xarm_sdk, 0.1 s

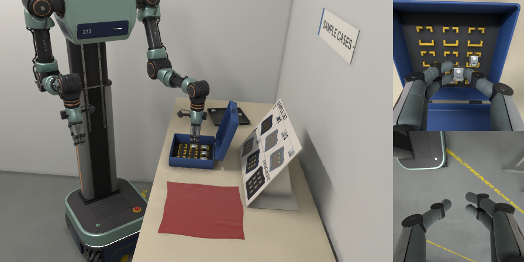R 355 -237 127, 0 0 -100, 100 1 0, 23, tips 0 -21 145, 12 20 147, -12 20 147. L 517 229 74, 0 0 -100, -76 65 0, 17, tips 0 17 145, 12 -17 147, -12 -17 146. Base. Camera 1598 -595 845, -70 54 -47, 58 81 5
right.set_servo_cartesian([354.8, -236.9, 126.6, -179.9, -0.1, 90.4])
right.set_gripper_position(156)
right.move_thumb(0.0, -20.6, 145.5)
right.move_index(11.5, 19.7, 146.6)
right.move_middle(-11.5, 19.6, 146.6)
left.set_servo_cartesian([517.1, 228.6, 74.2, 179.9, -0.3, -130.7])
left.set_gripper_position(115)
left.move_thumb(0.0, 17.5, 145.1)
left.move_index(11.5, -16.9, 146.6)
left.move_middle(-11.5, -16.6, 146.4)
base.move(0.0, 0.0, 0.0)

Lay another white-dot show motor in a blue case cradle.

right.set_servo_cartesian([354.7, -236.5, 126.7, -179.9, -0.1, 90.4])
right.set_gripper_position(157)
right.move_thumb(0.0, -20.9, 145.6)
right.move_index(11.5, 19.5, 146.8)
right.move_middle(-11.5, 19.5, 146.8)
left.set_servo_cartesian([526.0, 215.5, 56.2, 180.0, 0.2, -129.2])
left.set_gripper_position(17)
left.move_thumb(0.0, 11.3, 143.1)
left.move_index(11.5, -12.0, 145.2)
left.move_middle(-11.5, -12.5, 144.9)
base.move(0.1, 0.0, 0.0)
